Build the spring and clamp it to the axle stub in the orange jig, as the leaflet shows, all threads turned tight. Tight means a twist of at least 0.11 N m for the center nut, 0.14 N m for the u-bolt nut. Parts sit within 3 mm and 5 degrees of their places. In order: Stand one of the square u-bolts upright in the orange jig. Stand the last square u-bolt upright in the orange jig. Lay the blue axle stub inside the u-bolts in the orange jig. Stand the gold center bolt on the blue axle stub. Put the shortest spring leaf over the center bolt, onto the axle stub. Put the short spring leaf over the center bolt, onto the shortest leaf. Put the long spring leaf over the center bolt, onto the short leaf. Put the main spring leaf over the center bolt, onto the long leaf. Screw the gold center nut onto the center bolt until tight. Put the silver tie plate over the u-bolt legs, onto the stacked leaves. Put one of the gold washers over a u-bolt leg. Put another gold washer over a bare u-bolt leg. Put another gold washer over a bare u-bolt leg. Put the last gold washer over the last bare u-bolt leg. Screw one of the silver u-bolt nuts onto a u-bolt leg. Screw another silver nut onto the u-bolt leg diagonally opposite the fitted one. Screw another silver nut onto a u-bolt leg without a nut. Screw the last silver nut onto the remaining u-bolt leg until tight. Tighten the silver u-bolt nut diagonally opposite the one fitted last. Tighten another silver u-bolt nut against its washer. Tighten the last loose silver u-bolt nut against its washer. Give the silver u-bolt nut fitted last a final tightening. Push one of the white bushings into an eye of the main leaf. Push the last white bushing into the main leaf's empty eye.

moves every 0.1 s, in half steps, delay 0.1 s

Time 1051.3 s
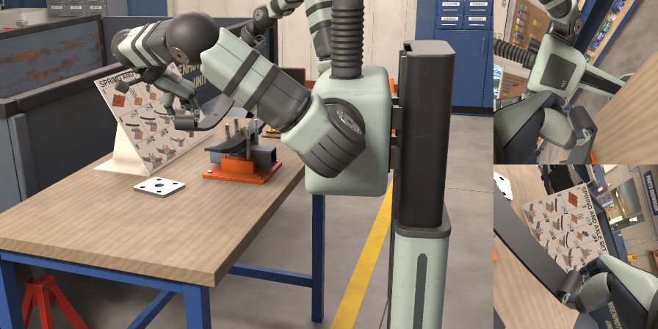C520 R486590690503597524402499518014t513520604i512557604m505537552r491537547e540512621 L462588565510597522402505521015t513481604i512444604m505462552r492464547e475535503

B498498453
R503490492 B499498461
Lt499477493 B499498470
R500492496500500500500 B499499479
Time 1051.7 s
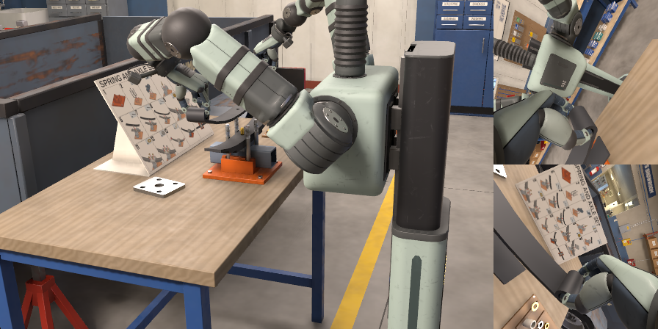C520 R511590701507597524406499533014t513520604i512557604m505537552r491537547e552512624 L467588581513597521407505536015t513481604i512444604m505462552r492464547e471535516

B500499488
hold
hold
hold
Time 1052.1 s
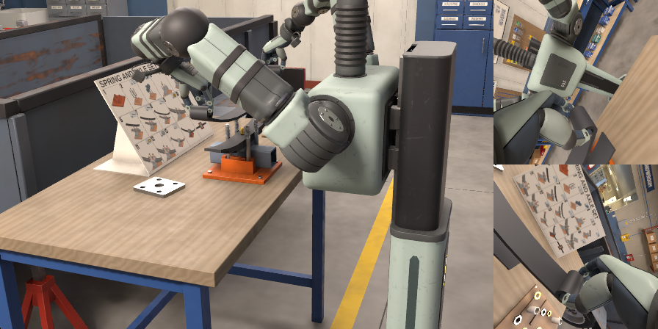C520 R516590703507597523407499536014t513520604i512557604m505537552r491537547e556512625 L469588584514597520408505539015t513481604i512444604m505462552r492464547e470535521

hold
hold
R495506492500498500500e480506506 L501504491500498500500
R488518490e463510509 L500516486499498502500
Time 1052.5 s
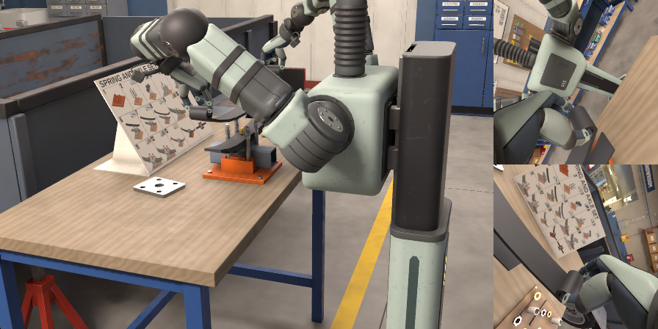C520 R516590703507597523407498536014t512520604i512557604m505537552r491537547e556512625 L469588584514597520408505539015t513481604i512444604m505462552r492464547e470535521

R489520488500498500500e463510509 L498520484499498502500
R494514491e473508509 L499514490
R500506493e478508508 L503506492
R502498494e482506505 L503498495
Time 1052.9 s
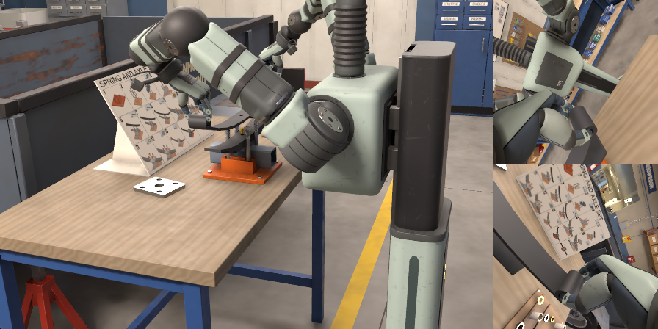C520 R514595702507597523406499535014t513520604i512557604m505537552r491537547e549513626 L468593583513597520407505537015t513481604i512444604m505462552r492464547e471535520

Re488504504
hold
hold
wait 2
R503500495e488506507 L505504496502500501500
